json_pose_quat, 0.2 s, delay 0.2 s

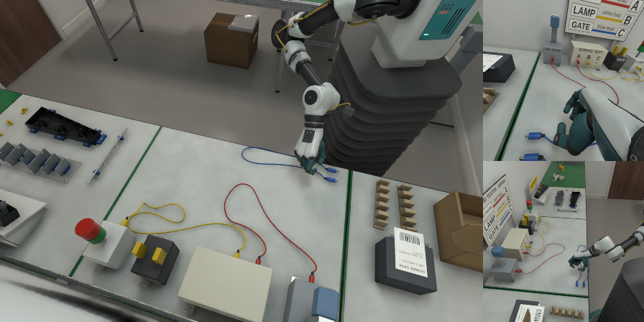R 274 -293 872, 32 33 -89, 75 -66 3, 10, tips 18 29 106, 17 65 108, 7 44 74, -10 40 66, -22 39 59. Base. Camera 704 -566 1587, -55 3 -83, 6 100 0
{"arm": {"position": [0.274, -0.293, 0.872], "rotation": [0.086, -0.883, -0.406, -0.220], "gripper": 0.010, "thumb": [0.018, 0.029, 0.106], "index": [0.017, 0.065, 0.108], "middle": [0.007, 0.044, 0.074], "ring": [-0.010, 0.040, 0.066], "little": [-0.022, 0.039, 0.059]}, "base": [0.000, 0.000, 0.000]}

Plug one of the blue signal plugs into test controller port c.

{"arm": {"position": [0.239, -0.253, 0.850], "rotation": [0.097, -0.814, -0.555, -0.142], "thumb": [0.018, 0.029, 0.107], "middle": [0.007, 0.044, 0.073], "little": [-0.021, 0.040, 0.059]}}
